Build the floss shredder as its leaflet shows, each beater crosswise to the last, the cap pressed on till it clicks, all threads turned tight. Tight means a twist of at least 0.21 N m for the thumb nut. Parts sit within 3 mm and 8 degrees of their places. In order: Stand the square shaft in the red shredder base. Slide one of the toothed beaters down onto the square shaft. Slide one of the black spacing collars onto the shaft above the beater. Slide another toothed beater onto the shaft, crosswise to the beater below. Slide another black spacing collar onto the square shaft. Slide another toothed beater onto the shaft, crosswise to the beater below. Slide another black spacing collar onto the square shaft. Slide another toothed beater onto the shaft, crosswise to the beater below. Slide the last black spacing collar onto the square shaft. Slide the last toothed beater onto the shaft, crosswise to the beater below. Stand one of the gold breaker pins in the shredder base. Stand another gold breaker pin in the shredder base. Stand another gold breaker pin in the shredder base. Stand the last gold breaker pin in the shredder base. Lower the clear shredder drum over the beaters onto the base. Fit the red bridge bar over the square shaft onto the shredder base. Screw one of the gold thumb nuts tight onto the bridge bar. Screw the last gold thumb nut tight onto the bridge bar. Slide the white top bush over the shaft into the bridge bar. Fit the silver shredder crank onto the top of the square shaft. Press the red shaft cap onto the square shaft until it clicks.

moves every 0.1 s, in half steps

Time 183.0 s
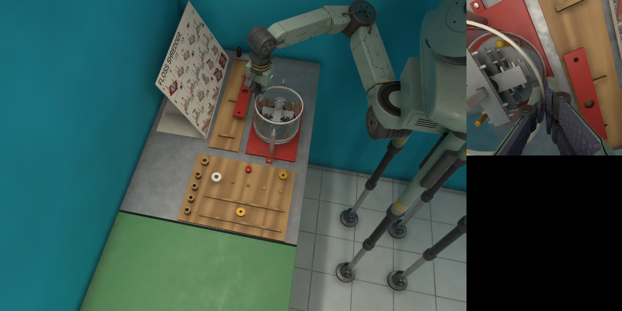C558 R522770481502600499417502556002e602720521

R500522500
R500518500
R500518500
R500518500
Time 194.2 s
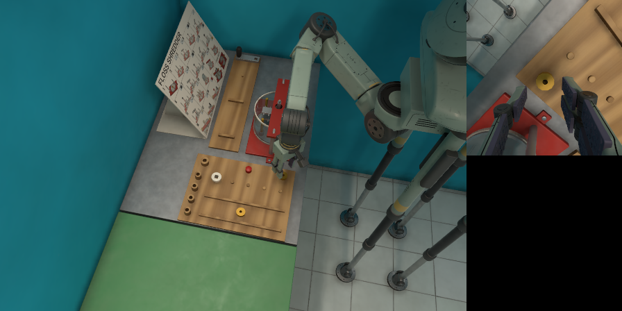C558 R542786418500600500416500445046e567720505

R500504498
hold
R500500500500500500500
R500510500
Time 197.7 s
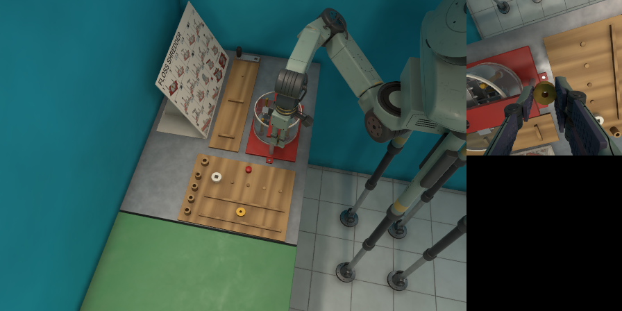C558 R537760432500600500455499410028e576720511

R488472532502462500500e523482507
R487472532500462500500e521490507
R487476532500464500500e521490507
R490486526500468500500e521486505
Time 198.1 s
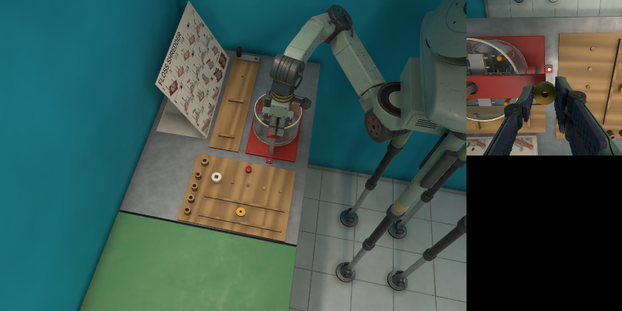C558 R534754439500600499481499402028e581718513

R493498519502476500500e515492506
R496518513502486500500
R497534508500490500500
R499526504500466502500e507506505
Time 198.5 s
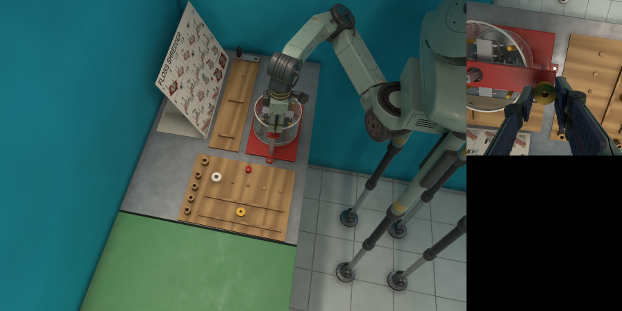C558 R533757442500600500494500400028e582719514

R498512502500436500500e505502503
R500500500500420500500e492514501
R500500498500418500500e496506501
R500500500500432500500e500498500
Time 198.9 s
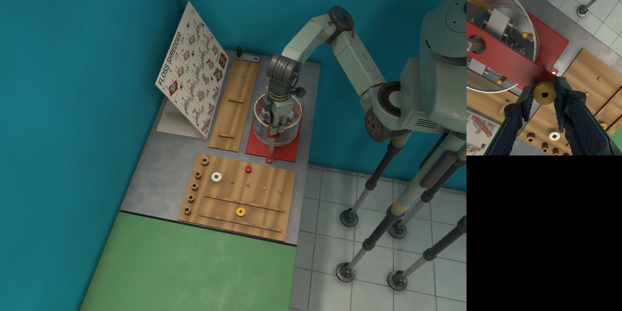C558 R533759442500600500542500409028e582720515

R502500500500450500500
R500498500500474500500
hold
R500500500500498500500
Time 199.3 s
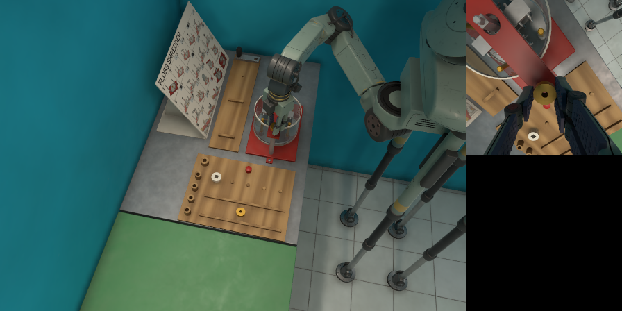C558 R533759442500600500562500422028e582721515

hold
hold
R498500500
R498502500
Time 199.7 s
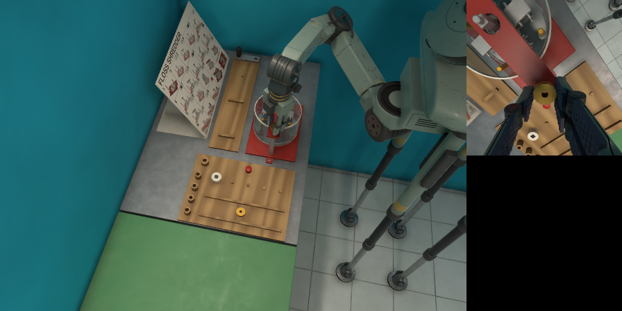C558 R533759442500600500562500422028e582721515

R498510500
R500516500
R500518500
R500516500
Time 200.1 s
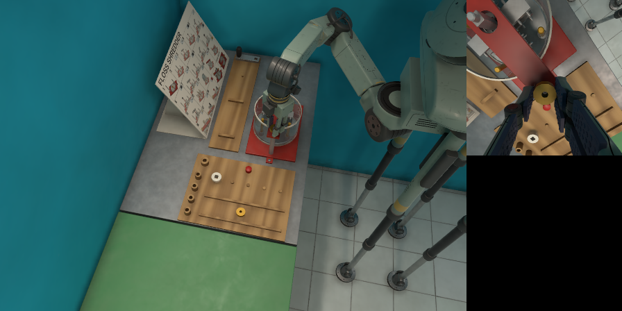C558 R533761442500600500562500422028e582723515

hold
hold
R500502500500546500500e516474500
R500502500500592500500
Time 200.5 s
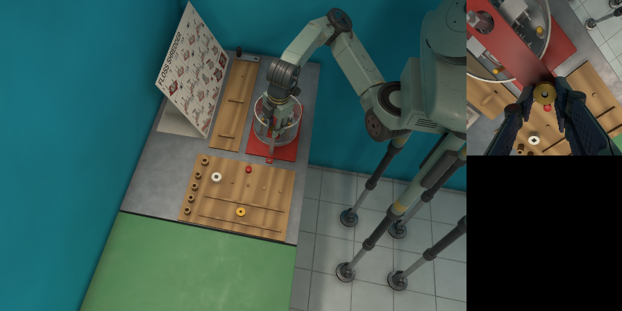C558 R533762442500600500554500416028e582721515

R500502500500616500500
R500502500500618500500
R500502500500620500500e518468495
R500502500500620500500e506492499
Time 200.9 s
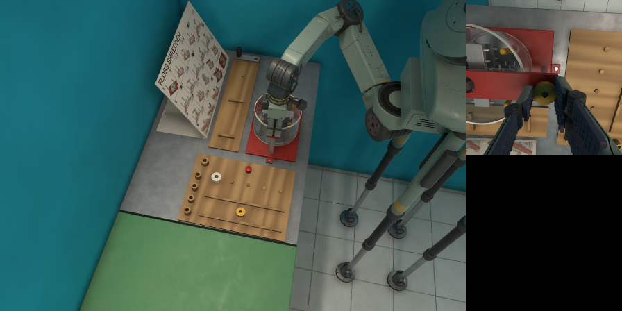C558 R533762442500600500474500403028e588712514

R500502500500616500500e504494499
R500502500500616500500e502498500
R500502500500618500500e498506502
R500502500500616500500e500502500
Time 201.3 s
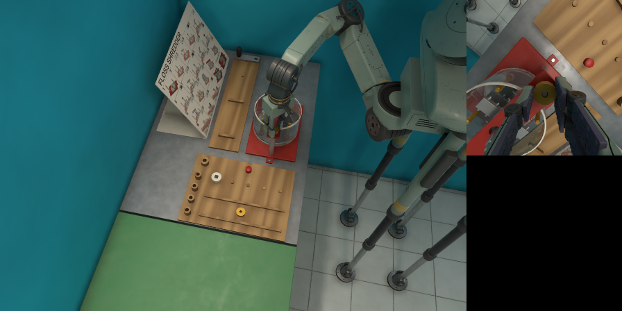C558 R533762442500600500411500454028e588712514

R500502498500616500500e498502500
R500502498500616500500e496506501
R500502498500620500500e498500500
R500502498500618500500e498500500
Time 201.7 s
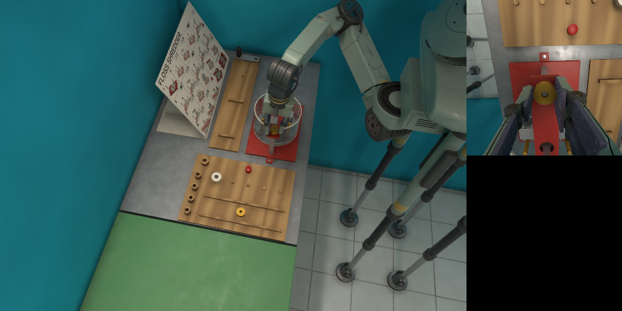C558 R533762442500600500406500534028e588712514

R500502498500618500500e502494498
R500502498500616500500e500498498
R500502498500618500500e494508501
R498502498500616500500e496502501
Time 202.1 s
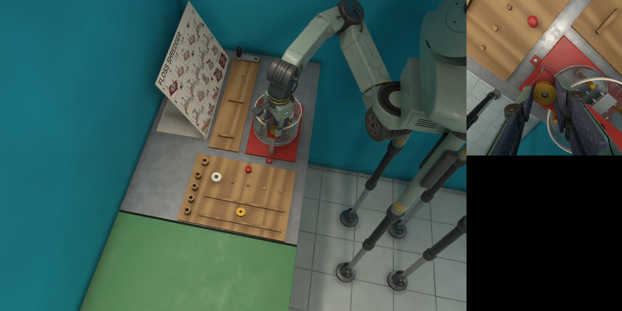C558 R533763442500600500462500592028e588712514

R498502498500618500500e500496498
R498502500500618500500e502498500
R498502500500616500500e500502500
R498502500500618500500e498504500
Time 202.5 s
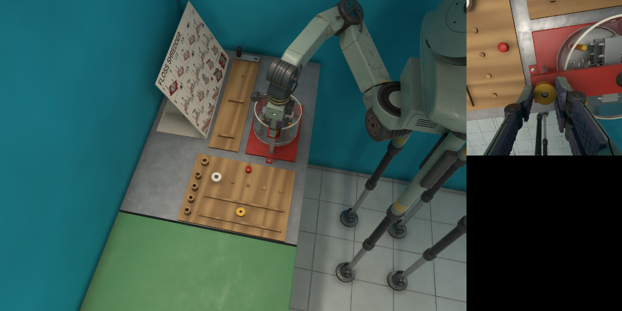C558 R533763442500600500543500590028e588711513

R498502500500616500500e498504500
R498502500500618500500e502496500
R498502500500618500500e500498500
R498500500500614500500e506488497
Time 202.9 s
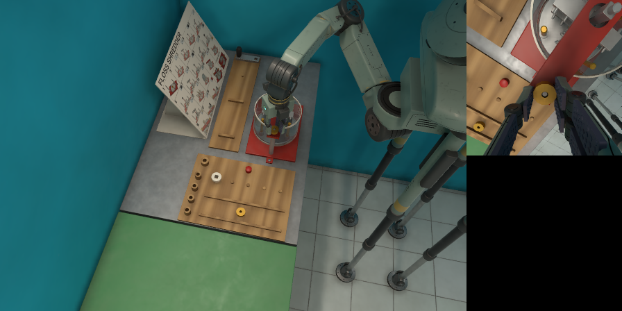C558 R533763442500600500596500529028e588711513

R498500500500596500500
R500502500500570500510
R500502500500538500508
hold
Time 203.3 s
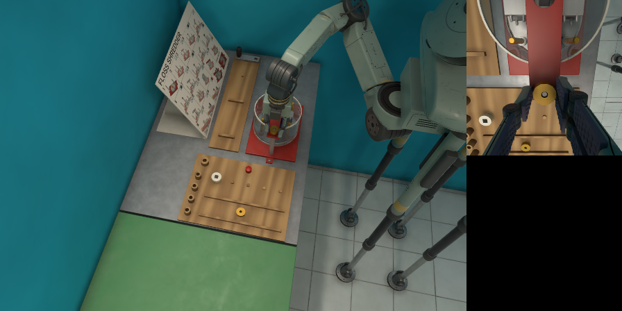C558 R533763442500600500597500478034e590706512

hold
R500498500500492500500
R500498500500454500500
R500500500500410500500e474552514
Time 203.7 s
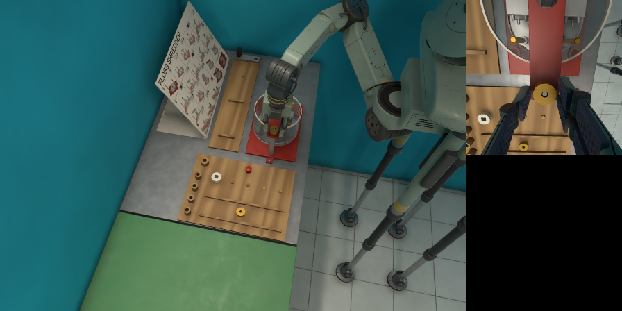C558 R533763442500600500599500489036e590707512

R500502500500388500500
R500500500500382500500
R502500498500382500500
R500500500500384500500e484526502
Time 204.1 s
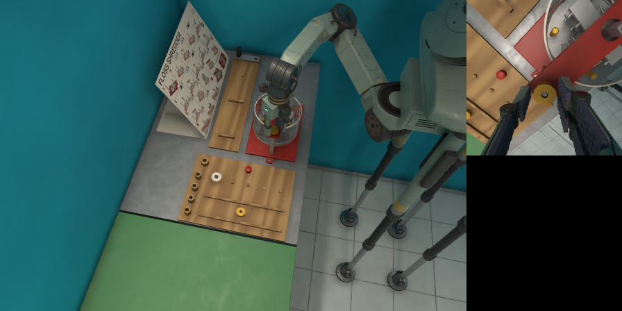C558 R533763442500600500576500565036e583720515

R500502500500382500500e498502500
R500500500500382502500e500500500
R502500500500382502500e502498500
R502500500500382500500e498504500
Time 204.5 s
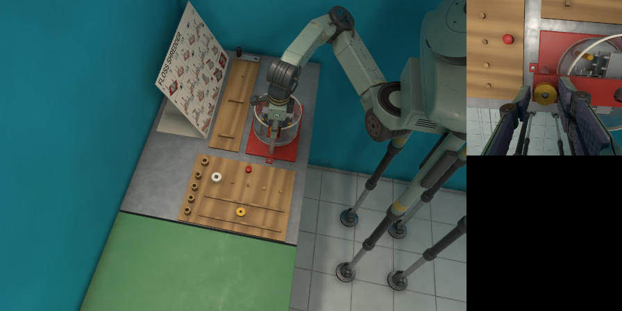C558 R533763442500600500503500600036e583720515

R502500502502382500500e500500500
R500500500500380500500e502498500
R500500502500384500500e500502500
R500500502500384500500e502498500
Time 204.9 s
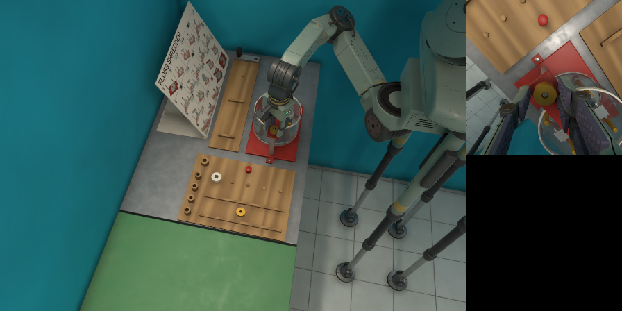C558 R533763442500600500428500570036e583721515

R500500500500382500500e506490499
R500500500500384500500e502496500
R500500500500382500500e502498500
R498500502500382500500e498504500
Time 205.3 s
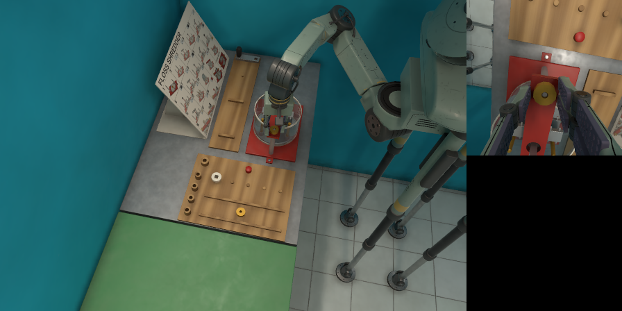C558 R533763442500600500400500493036e584720515

R500500502500384500500e500502500
R498500500500382500500e500498500
R500500500500382500500e498502498
R498500500500380500500e500500500
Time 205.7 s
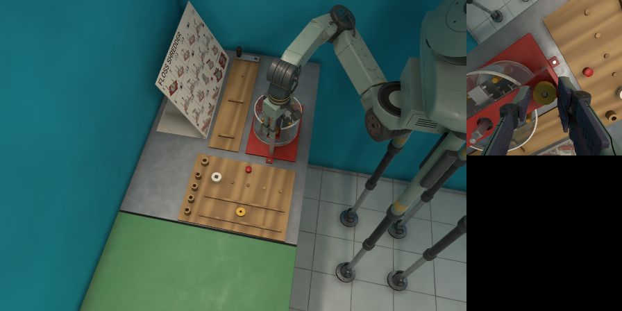C558 R533763442500600500438500422036e584720515

R498500500500380500500e498504500
R500500500500384500500e500498500
R500500498500382500500e500498500
R500500500500386500500e498504500
